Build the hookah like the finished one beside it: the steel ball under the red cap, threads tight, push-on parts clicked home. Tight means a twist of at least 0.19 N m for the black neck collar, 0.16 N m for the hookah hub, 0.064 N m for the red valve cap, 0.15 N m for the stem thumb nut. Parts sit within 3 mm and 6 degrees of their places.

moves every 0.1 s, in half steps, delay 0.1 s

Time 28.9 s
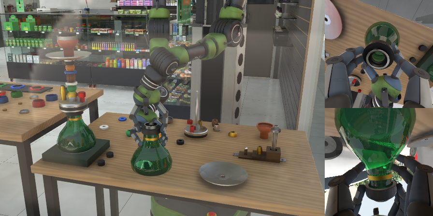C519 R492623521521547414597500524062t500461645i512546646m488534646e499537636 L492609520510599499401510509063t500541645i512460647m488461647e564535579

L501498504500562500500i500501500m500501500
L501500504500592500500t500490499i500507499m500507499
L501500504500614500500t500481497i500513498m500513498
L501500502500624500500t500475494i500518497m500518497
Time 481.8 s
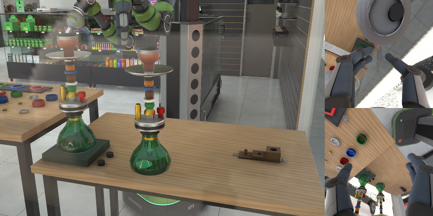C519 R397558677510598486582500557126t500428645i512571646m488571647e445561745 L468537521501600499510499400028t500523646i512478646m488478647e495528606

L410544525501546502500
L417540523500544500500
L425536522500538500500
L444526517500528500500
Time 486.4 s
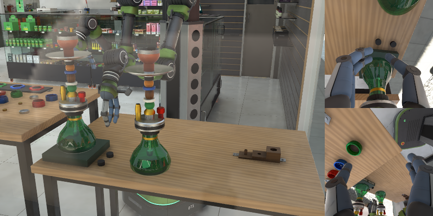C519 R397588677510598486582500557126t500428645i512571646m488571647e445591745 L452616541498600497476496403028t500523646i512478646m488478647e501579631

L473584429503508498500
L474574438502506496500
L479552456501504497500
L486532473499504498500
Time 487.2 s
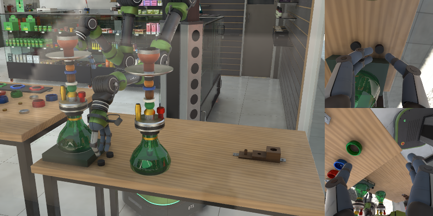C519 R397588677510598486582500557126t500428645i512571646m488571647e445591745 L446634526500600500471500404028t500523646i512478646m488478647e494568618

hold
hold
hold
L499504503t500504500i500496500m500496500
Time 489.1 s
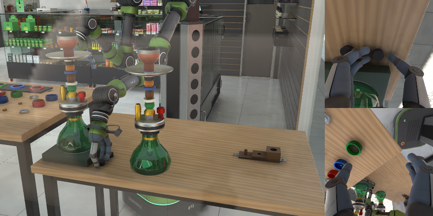C519 R397588677510598486582500557126t500428645i512571646m488571647e445591745 L446643526500600500471500404034t500526646i512474647m488475647e493566616

Lt500494500i500505500m500506500
Lt500494500i500505500m500506500
Lt500494500i500505500m500506500
Lt500494500i500505500m500506500
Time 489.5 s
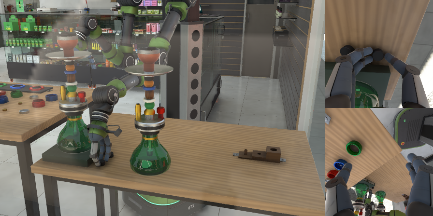C519 R397588677510598486582500557126t500428645i512571646m488571647e445591745 L446643526500600500471500404023t500520646i512479647m488481647e493566616

Lt500499499i500505500m500501499
Lt500497499i500501500m500503499
Lt500494498i500503499m500505498
Lt500491497i500505498m500507498
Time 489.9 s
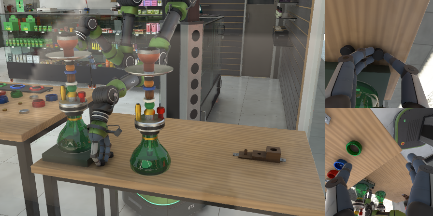C519 R397588677510598486582500557126t500428645i512571646m488571647e445591745 L446643526500600500471500404020t500519646i512481647m488482647e493566616

Lt500493497i500504498m500506498
Li500505498
hold
Lm500506498
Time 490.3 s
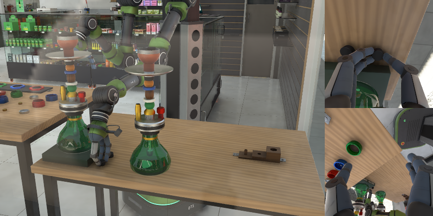C519 R397588677510598486582500557126t500428645i512571646m488571647e445591745 L446643526500600500471500404018t500517645i512481646m488483647e493566616

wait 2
L502494503t500493498i500506498m500507498
L501486504
L502472513
L504456524t500492498
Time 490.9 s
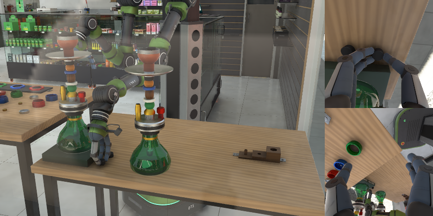C519 R397588677510598486582500557126t500428645i512571646m488571647e445591745 L446641526500600499471499404018t500518645i512481646m488483647e493567617

L507438546501498502500
L509424566
L514416590t500491497i500507498m500508497
L515414604500498500500
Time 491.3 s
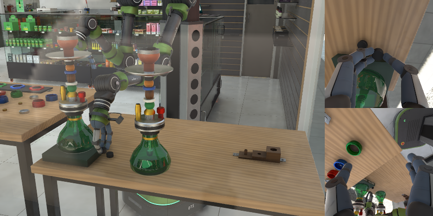C519 R397588677510598486582500557126t500428645i512571646m488571647e445591745 L447630535499600500472499404018t500517645i512481646m488483647e498576627

L517414612500496500500
L516414615500496500500
L518414614500494500500
L515414611502492499500
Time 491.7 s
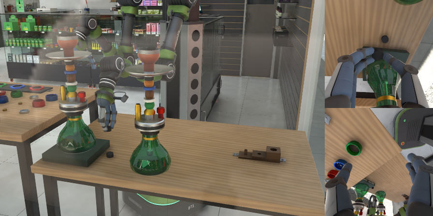C519 R397588677510598486582500557126t500428645i512571646m488571647e445591745 L450616554499600498474498403018t500517645i512481646m488483647e503584640

L515414592501490497500
L513414564501490497500
L510414518
L509412474503496498500
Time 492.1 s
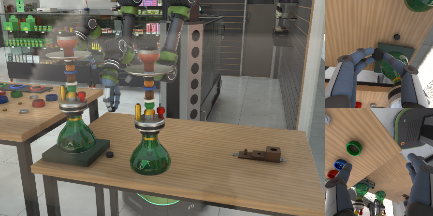C519 R397588677510598486582500557126t500428645i512571646m488571647e445591745 L452601566500600498479498402018t500517645i512481646m488483647e504586645

L506410435
L505410409
L505408397
L507408393
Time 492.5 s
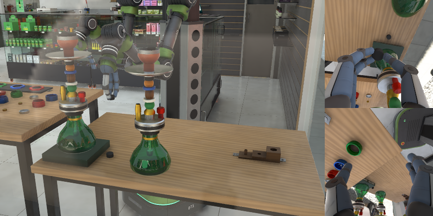C519 R397588677510598486582500557126t500428645i512571646m488571647e445591745 L453586553501600500480500402018t500517645i512481646m488483647e497578630

L507406393
L505408395
L505414402
L504424415
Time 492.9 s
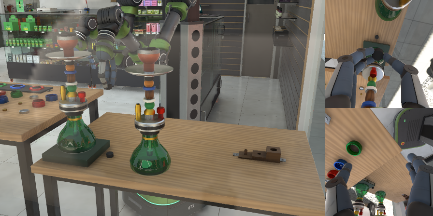C519 R397588677510598486582500557126t500428645i512571646m488571647e445591745 L454570533501600500480500402018t500517645i512481646m488483647e492564614

L505442436
L504460456
L502478479
L500488493
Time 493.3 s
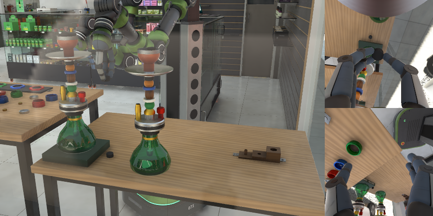C519 R397588677510598486582500557126t500428645i512571646m488571647e445591745 L454564525501600500480500402018t500517645i512481646m488483647e491556606

hold
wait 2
R501494502 L499494503
R501480502e498482497 L501480504501500502500e499480498
R501464502e499464498 L501462504e499462498
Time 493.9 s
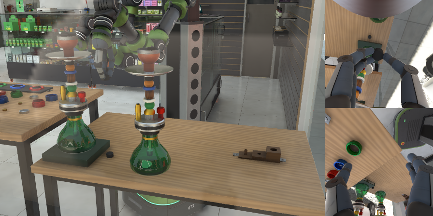C519 R397587677510598486582500557126t500428645i512571646m488571647e445591744 L454563525500600500480500402018t500517645i512481646m488483647e491555606

R499450503e500450500 L502448503e499448498
R501450504e500448500 L502448503e500448500
R501460504e500458500 L501458502e500458500
hold
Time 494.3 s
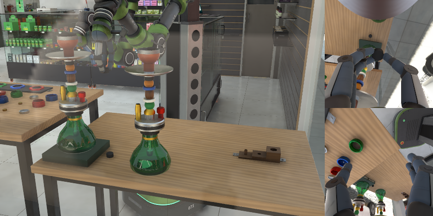C519 R397580677510598486582500557126t500428645i512571646m488571647e445583745 L454555525500600500480500402018t500517645i512481646m488483647e491547606

hold
hold
hold
R501498502
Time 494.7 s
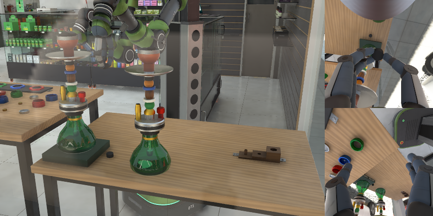C519 R397578677510598486582500557126t500428645i512571646m488571647e445582745 L454554525500600500480500402018t500517645i512481646m488483647e491545606

hold
hold
L505492504500498500500
L513484501500494500500
L527466501500488500500
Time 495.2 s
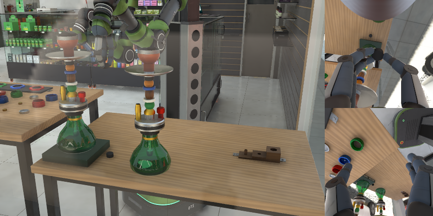C519 R397578677510598486582500557126t500428645i512571646m488571647e445582745 L455552525500600500482500402018t500517645i512481646m488483647e491545605

L542448498499482498500
L560430495499474498500
L573420493499470498500
L585422493500468500500
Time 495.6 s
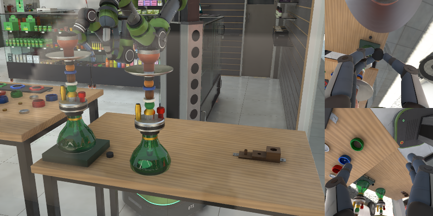C519 R397578677510598486582500557126t500428645i512571646m488571647e445582745 L465541523500600500497500400018t500517645i512481646m488483647e493542602

L595432493500470500500
L596450495500474500500
L593466497500480500500
L577480498500486500500
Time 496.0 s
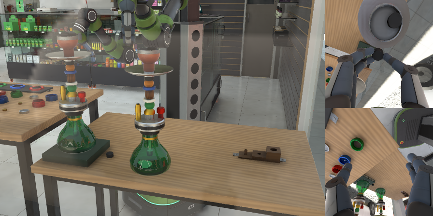C519 R397578677510598486582500557126t500428645i512571646m488571647e445582745 L481533522500600500511500401018t500517645i512481646m488483647e498538597

L554488501500490500500
L531494503
L517496503
hold
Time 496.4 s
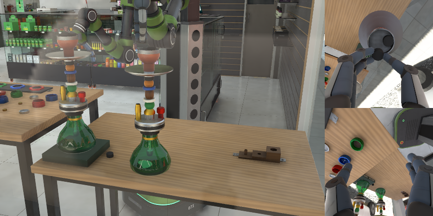C519 R397578677510598486582500557126t500428645i512571646m488571647e445582745 L486532521500600500515500401018t500517645i512481646m488483647e502539596

hold
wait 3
L501502502
L501508502
L501516502
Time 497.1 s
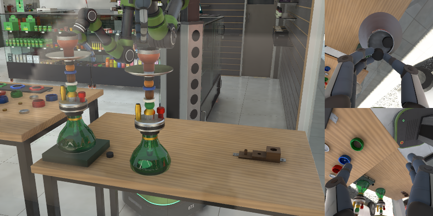C519 R397578677510598486582500557126t500428645i512571646m488571647e445582745 L487533521500600500515500401018t500517645i512481646m488483647e502539596

L501520502
L500520500499500498500
L501518502
L499512503
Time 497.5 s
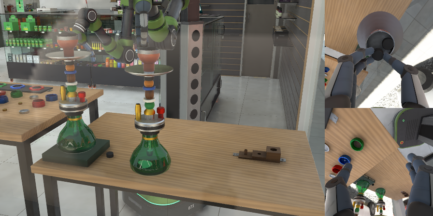C519 R397578677510598486582500557126t500428645i512571646m488571647e445582745 L487537521500600500515500401018t500517645i512481646m488483647e503541598

L499508503
L499502503
hold
Li500508497m500507498
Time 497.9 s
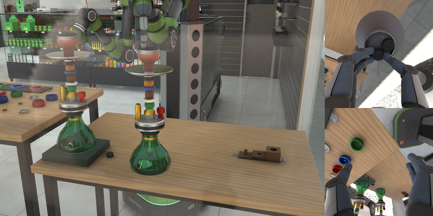C519 R397578677510598486582500557126t500428645i512571646m488571647e445582745 L487538521501600500515500401018t500517645i512481646m488483646e503542598

hold
hold
Lt500496499i500504499m500503499
Lt500499500i500500501m500501500
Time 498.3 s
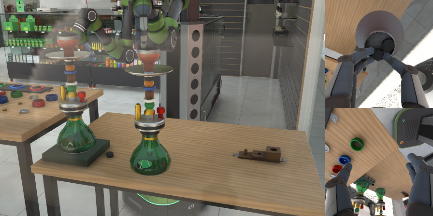C519 R397578677510598486582500557126t500428645i512571646m488571647e445582745 L487538521501600500515500401018t500517645i512481646m488483646e503542598

L501490504500500500500t500501500i500498500m500498500
L499482506t500503500i500497500m500497500
L487470513i500497500m500497500
L474464525502500499500i500498500
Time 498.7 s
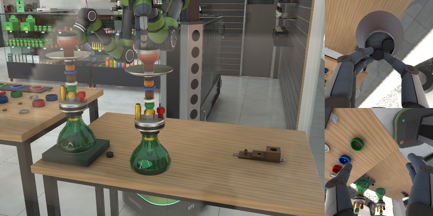C519 R397578677510598486582500557126t500428645i512571646m488571647e445582745 L487536521501600500515500401023t500520646i512479646m488481647e502541597

L453466542t500502500i500499500m500498500
L437474553504502499500i500501500
L428500562i500501500
L432530564502504499500
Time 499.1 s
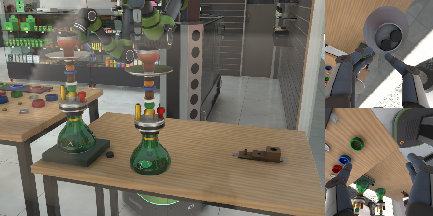C519 R397578677510598486582500557126t500428645i512571646m488571647e445582745 L479532528501600501514501401026t500522646i512478647m488479647e496540599

L443566559
L453592552498504501500
L461610546498506501500
L467618544496506501500
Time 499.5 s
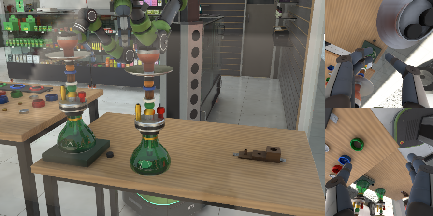C519 R397578677510598486582500557126t500428645i512571646m488571647e445582745 L469543537501600501512501401026t500522646i512479647m488479647e493551609

L469622543496506501500
L471622539496506501500
L472624534496506501500
L475626527496506501500
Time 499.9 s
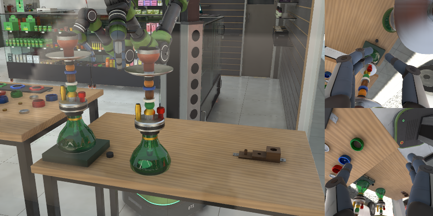C519 R397578677510598486582500557126t500428645i512571646m488571647e445582745 L464564543501600499508499400026t500522646i512479646m488479647e496563622

L478628520497508502500
L480630514497508502500
L482630510498508504500
L483632507498506504500
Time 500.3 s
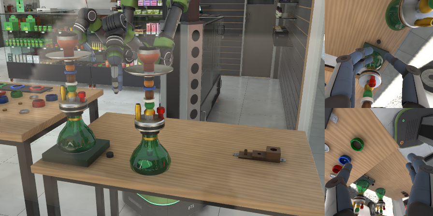C519 R397578677510598486582500557126t500428645i512571646m488571647e445582745 L460586546500600497504497400026t500522646i512479647m488479647e500570632

L482630502499506503500
L481630496500506500500
L479628490502506499500
L478628486502504499500
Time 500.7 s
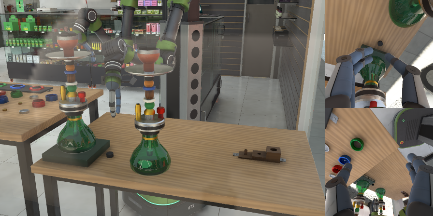C519 R397578677510598486582500557126t500428645i512571646m488571647e445582745 L456609546499600497500497400026t500522646i512479647m488479647e502572636

L480616485504504499500
L484602487
L489574491503502501500
L494548495
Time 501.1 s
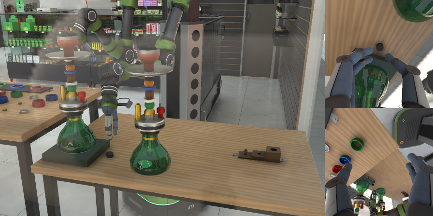C519 R397578677510598486582500557126t500428645i512571646m488571647e445582745 L453630543500600500498500400026t500522646i512479647m488479647e500570633

L496524498
L497510499
hold
hold
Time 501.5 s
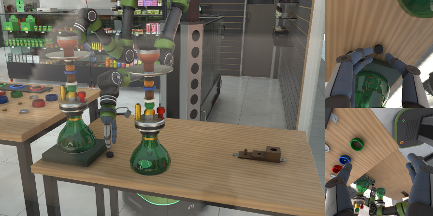C519 R397578677510598486582500557126t500428645i512571646m488571647e445582745 L452634543500600500498500400026t500522646i512479647m488479647e499570632

hold
hold
L501498502
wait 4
L500500500
hold
hold
hold
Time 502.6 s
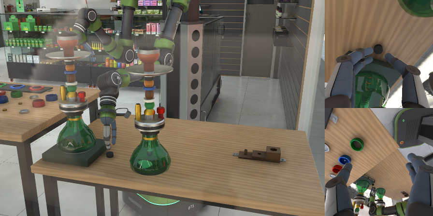C519 R397578677510598486582500557126t500428645i512571646m488571647e445582745 L452634542500600500498500400026t500522646i512479647m488479647e499570632

L501504502t500504500i500496500m500496500
L501512502t500507500i500493500m500493500
L498526501
L498536501
L498540501
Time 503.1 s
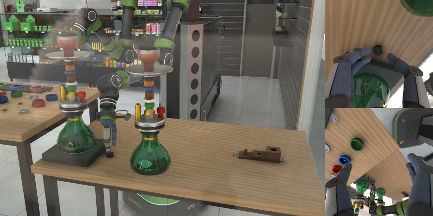C519 R397578677510598486582500557126t500428645i512571646m488571647e445582745 L452639542500600500498500400039t500529646i512472647m488472647e499569631

L499534503
L498522501
L501512502
hold
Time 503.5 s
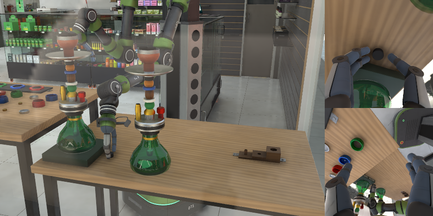C519 R397578677510598486582500557126t500428645i512571646m488571647e445582745 L451643542500600500498500400040t500529646i512472647m488472647e498568631

L501500502
hold
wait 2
Lt500494500i500505500m500505500
hold
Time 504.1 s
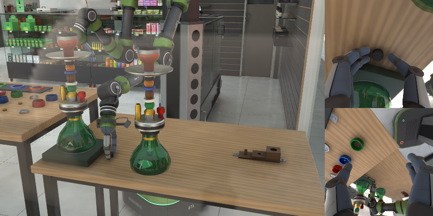C519 R397578677510598486582500557126t500428645i512571646m488571647e445582745 L451643542500600500498500400036t500527646i512474647m488474647e498568630

Lt500494500i500505500m500505500
Lt500494500i500505500m500505500
Lt500494500i500505500m500505500
Lt500494500i500505500m500505500
